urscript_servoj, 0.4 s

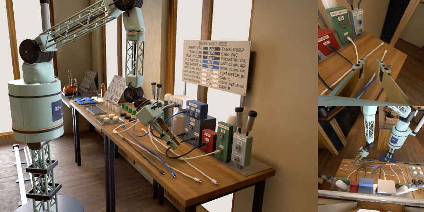R joints 12 61 121 5 -47 2, 868 -195 126, 68 -21 -70, -31 -95 -2, 28. Torso joints 335. Base. Camera 947 -1480 639, -12 96 -24, 99 13 2
servoj([0.2027, 1.0712, 2.1052, 0.0888, -0.8281, 0.0312])
rq_move(215)
set_torso([0.335])
set_base([0.000, 0.000, 0.0000])

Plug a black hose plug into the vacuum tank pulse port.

servoj([0.1308, 1.0996, 2.0812, 0.4847, -0.8257, 0.0250])
set_base([0.000, 0.000, -0.0002])
